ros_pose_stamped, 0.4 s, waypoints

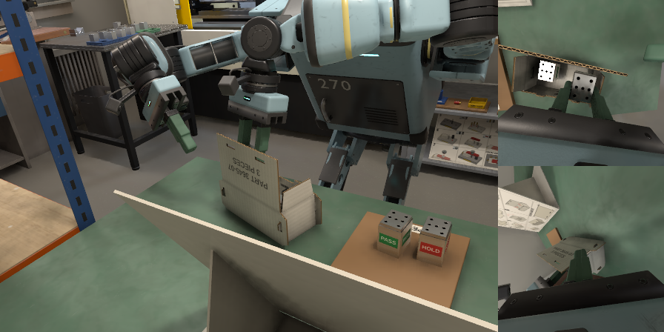R 629 -123 142, 18 68 -71, -18 -68 -71, 0. L 578 -17 118, 24 -8 -97, -30 -95 0, 35. Base. Camera 1111 377 445, -71 -53 -47, -56 82 -9
right_pose: {position: {x: 0.6294, y: -0.1226, z: 0.1417}, orientation: {x: -0.916, y: 0.121, z: -0.047, w: 0.379}}
right_gripper: {position: 0.0000}
left_pose: {position: {x: 0.5783, y: -0.0172, z: 0.1181}, orientation: {x: 0.980, y: -0.149, z: 0.128, w: 0.021}}
left_gripper: {position: 0.0354}
base: {forward: 0.0000, left: 0.0000, turn_left: 0.000}

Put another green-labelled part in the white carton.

right_pose: {position: {x: 0.6293, y: -0.1226, z: 0.1418}, orientation: {x: -0.916, y: 0.121, z: -0.047, w: 0.379}}
right_gripper: {position: 0.0014}
left_pose: {position: {x: 0.5834, y: -0.0183, z: 0.0633}, orientation: {x: 0.980, y: -0.149, z: 0.129, w: 0.021}}
left_gripper: {position: 0.0204}
base: {forward: 0.0002, left: -0.0002, turn_left: 0.000}
